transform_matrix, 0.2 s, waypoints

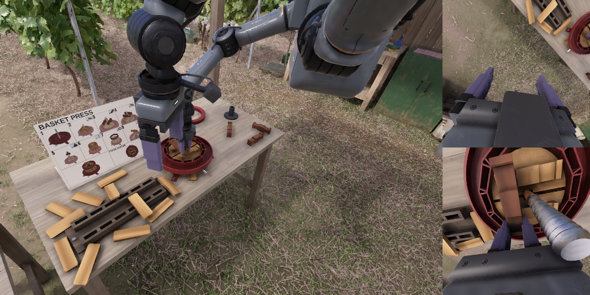R 456 -20 909, 0 0 -100, -50 -87 0, 27. L 323 425 1305, 0 0 -100, 0 -100 0, 94. Base. Camera 156 756 1610, 13 -76 -63, -97 -23 8
right matrix: 0.866 -0.500 0.000 0.456 -0.500 -0.866 0.005 -0.020 -0.003 -0.004 -1.000 0.909; gripper: 0.027
left matrix: 1.000 0.000 0.000 0.323 0.000 -1.000 0.000 0.425 0.000 0.000 -1.000 1.305; gripper: 0.094
base: 0.000 0.000 0.000

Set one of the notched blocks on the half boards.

right matrix: 0.866 -0.500 0.001 0.456 -0.500 -0.866 0.005 -0.020 -0.001 -0.005 -1.000 0.908; gripper: 0.000
left matrix: 1.000 0.000 0.000 0.324 0.000 -1.000 0.000 0.425 0.000 0.000 -1.000 1.305
